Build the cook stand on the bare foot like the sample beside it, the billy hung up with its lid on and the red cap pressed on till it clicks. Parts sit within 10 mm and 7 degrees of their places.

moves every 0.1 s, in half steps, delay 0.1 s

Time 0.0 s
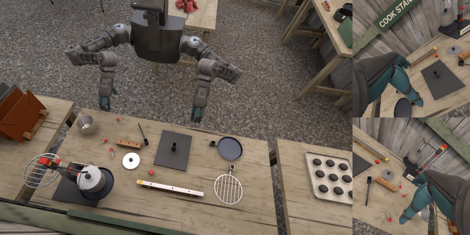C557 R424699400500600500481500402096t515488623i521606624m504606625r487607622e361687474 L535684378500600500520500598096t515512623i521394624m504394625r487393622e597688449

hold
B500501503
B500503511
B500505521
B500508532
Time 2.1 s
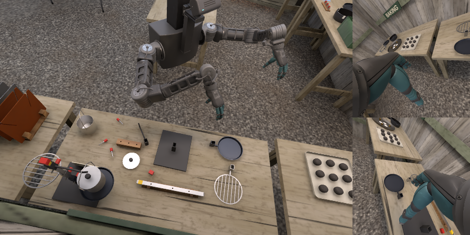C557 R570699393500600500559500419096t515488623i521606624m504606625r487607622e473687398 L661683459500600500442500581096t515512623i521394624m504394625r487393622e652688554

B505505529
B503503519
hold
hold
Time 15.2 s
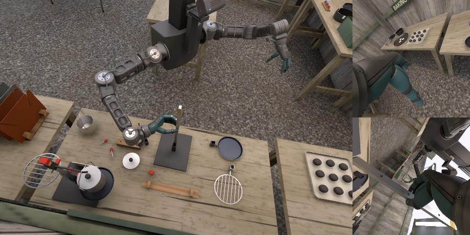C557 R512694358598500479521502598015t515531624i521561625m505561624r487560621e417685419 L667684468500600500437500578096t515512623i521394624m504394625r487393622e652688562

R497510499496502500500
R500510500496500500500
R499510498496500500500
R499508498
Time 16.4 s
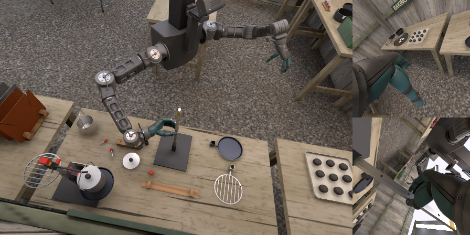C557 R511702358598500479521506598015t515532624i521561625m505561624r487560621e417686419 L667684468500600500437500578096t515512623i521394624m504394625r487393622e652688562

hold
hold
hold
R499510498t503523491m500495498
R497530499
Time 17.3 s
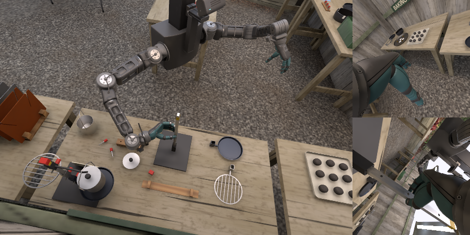C557 R511711358598501479520506598015t516532624i521561625m505561624r487560621e418687418 L667684468500600500437500578096t515512623i521394624m504394625r487393622e652688562

R500522500
R500514500
R500508500
hold
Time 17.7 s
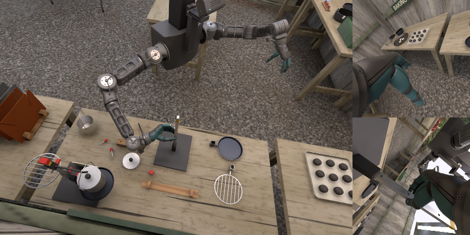C557 R511716358598500479521506598015t516532624i521561625m504561624r487560621e418689418 L667684468500600500437500578096t515512623i521394624m504394625r487393622e652687562

hold
R498506501
R500500500500500500500
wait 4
R500500500
hold
hold
hold
Rt501516495i499491497m500497499r500498500
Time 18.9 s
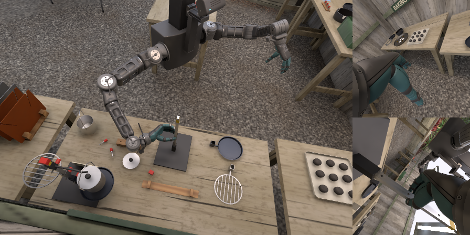C557 R511716358598500479521506598016t516531624i521562625m504562625r487561622e419689418 L667684468500600500437500578096t515512623i521394624m504394625r487393622e652688562

Rt500504499i500498499m500499499r500499500
Rt500498500i500501500m500501500r500501500
Rt500497500i500503500m500503500r500504500
Rt500494500i500507500m500507500r500508500
Rt500488500i500513500m500512500r500511500
Rt500490500i500510500r500511500
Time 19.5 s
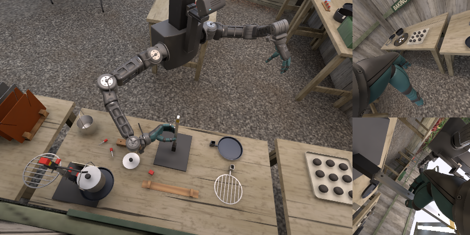C557 R511716358598500479521506598031t516524624i521570625m504569624r487569621e419689418 L667684468500600500437500578096t515512623i521394624m504394625r487393622e652688562

Rt500495500m500506501
hold
hold
hold
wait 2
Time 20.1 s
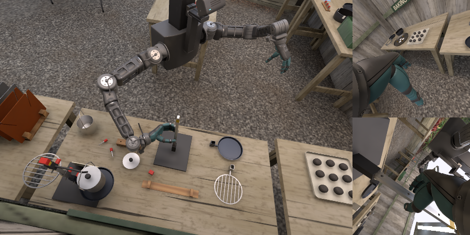C557 R511716358598500479521506598042t515519624i521575625m504575625r487576621e419689418 L667684468500600500437500578096t515512623i521394624m504394625r487393622e652688562

hold
hold
R501500502
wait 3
R477504504
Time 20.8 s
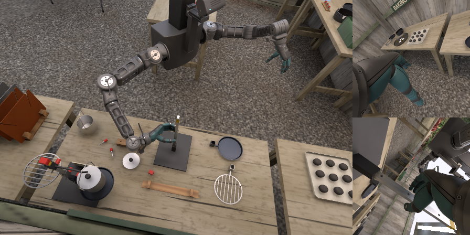C557 R511716358598500479521506598042t515519624i521575625m504575625r487576621e418689418 L667684468500600500437500578096t515512623i521394624m504394625r487393622e652688562

R451506511
R435502520
R438494533
R461484556
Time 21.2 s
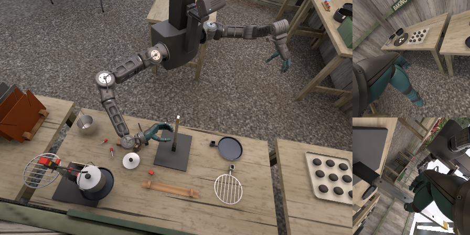C557 R501716361598500479521506598042t515519624i521575625m504575625r487576621e413683423 L667684468500600500437500578096t515512623i521394624m504394625r487393622e652688562

R486476578
R502474590
R509474588
R510474578
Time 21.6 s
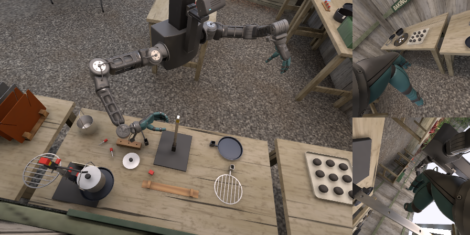C557 R498711378598501479521506598042t515519624i521575625m504575625r487576621e406670435 L667684468500600500437500578096t515512623i521394624m504394625r487393622e652688562

R508476568
R506484552
R504488537
R502492520
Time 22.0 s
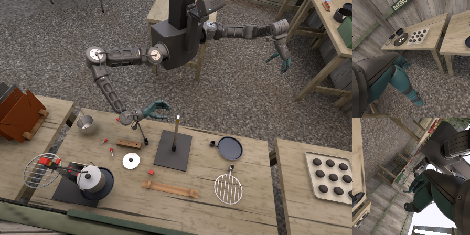C557 R500707391598501479521506598042t515519624i521575625m504575625r487576621e404663443 L667684468500600500437500578096t515512623i521394624m504394625r487393622e652688562

R501496506500500500500
hold
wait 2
Rt499496501i499504501m500496498r500499500
Rt499487502i498514502m500482487r501488496
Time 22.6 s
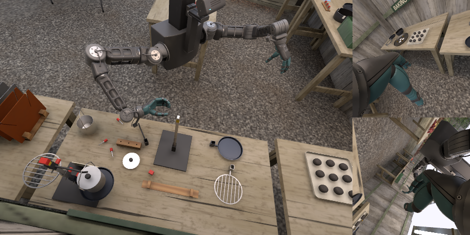C557 R500706393598501479521506598042t515518624i521576625m504575625r487576621e404663444 L667684468500600500437500578096t515512623i521394624m504394625r487393622e652688562

Rt500478501i496522501m501470468r502468475
Rt500476498i495521498m502476459r502467456
Rt501483497i497515496m502489466r502482458
Rt500491498m501498486r501496475
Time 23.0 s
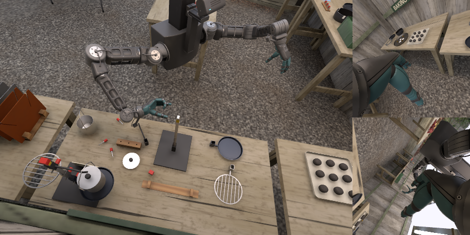C557 R500706393598501479521506598064t515494625i516600626m506544586r489541585e404663444 L667684468500600500437500578096t515512623i521394624m504394625r487393622e652688562

Rm500499494r500501489
Rm500500497r500500494
B500500499
B502502492
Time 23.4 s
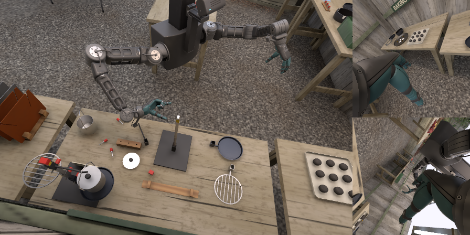C557 R500706393598501479521506598070t515488623i516602625m506543575r490540567e404663444 L667684468500600500437500578096t515512623i521394624m504394625r487393622e652688561

B506505480
B510508466
B514512452
R502500499 B517516441
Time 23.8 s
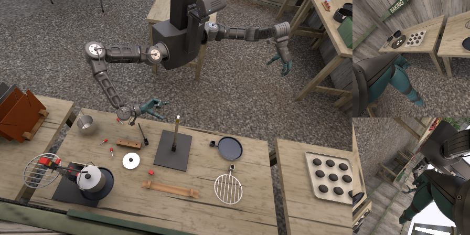C557 R494706394596501472528506596070t515488623i516602625m506544575r490540566e402663454 L666684456500600500443500582096t515512623i521394624m504394625r487393622e660688547

B518519434
B518521429
B517522427
B516523428
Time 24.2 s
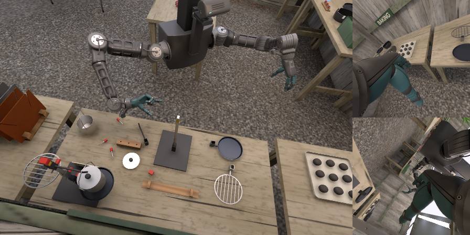C557 R480707400588501453547506588070t515488623i516602625m506544575r490540566e402663479 L661684426500600500461500592096t515512623i521394624m504394625r487393622e674688516

B514522433
B511520440
B508517450
B506513462
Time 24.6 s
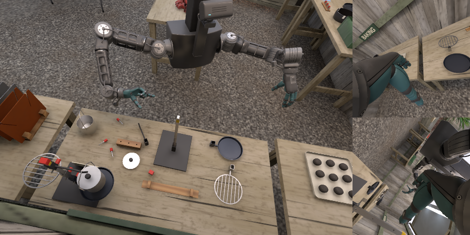C557 R468707410577500437563506577070t515488623i516602625m506544575r490540566e406663502 L651683401500600500479500598096t515512623i521394624m504394625r487393622e680687488

B503508476
B501503490
hold
hold
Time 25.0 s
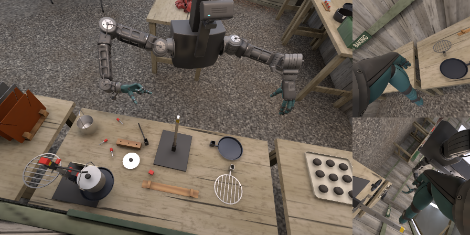C557 R465707415573501432568506573070t515488623i516602625m506544575r490540566e408663507 L647684394500600500485500599096t515512623i521394624m504394625r487393622e681687482

hold
hold
hold
hold
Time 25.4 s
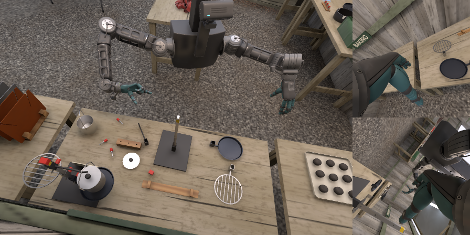C557 R465707415574501432568506573070t515488623i516602625m506544575r490540566e408663507 L647684394500600500485500599096t515512623i521394624m504394625r487393622e681688482

hold
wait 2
R499500503494496506500t500512502i499493501
R498500508487492513500t500517502i499488501
R497498511479488520500t500514501
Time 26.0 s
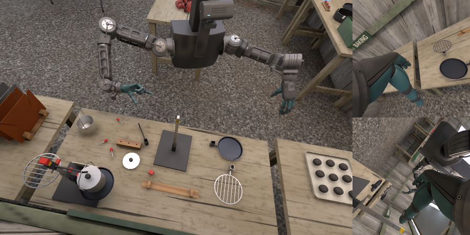C557 R465707415575501434566510574060t515495625i515596626m506544575r490540566e408662508 L647684394500600500485500599096t515512623i521394624m504394625r487393622e681688482

R497498511477486523500t500509499i500495498
R496500512475486524500t500509499i500494499
R496500512475484524500t500511500i500490500
R496500512475484524500t500512500i500488500
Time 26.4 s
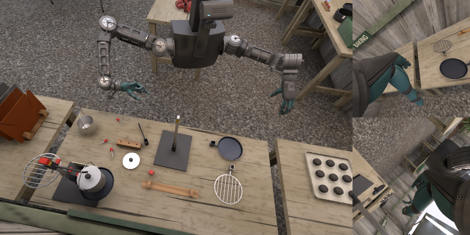C557 R464707418581503441554534577040t515510624i515586625m506544575r490540566e409661509 L647684394500600500485500599096t515512623i521394624m504394625r487393622e681688482

R495502510475484524500t500510500i500489500
R493502511475484524500t500499500i500499500
R493502511477484523500t500508499i501490499m500500498r500500499
R492502510477484523500t500502500i500495500m499500500r500501500
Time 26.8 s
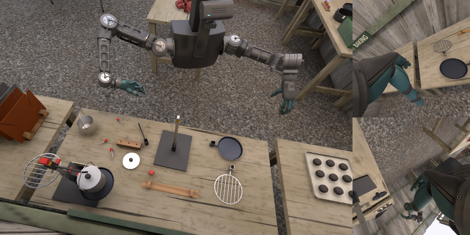C557 R463707421587508451537557574027t515518624i515576626m506544574r490540566e409659511 L647684394500600500485500599096t515512623i521394624m504394625r487393622e681688482

R491502508475482524500t500503500i500496500m500500501
R489504509476482526500t501508499i501492499m500501500r500500499
R488506507477482523500t502521495i503479494m500500497r500500497
R487508505477482523500t500499500i500502500m500500501r500499500
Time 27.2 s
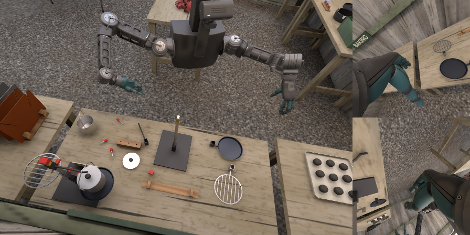C557 R461708423590516460515574565013t516527624i516565625m506544574r490541565e410658513 L647684394500600500485500599096t515512623i521394624m504394625r487393622e681688482

R486508504477482523500m500500501
R483508503477480523500r500500502
R481508504478480522500
R480510502478480522500
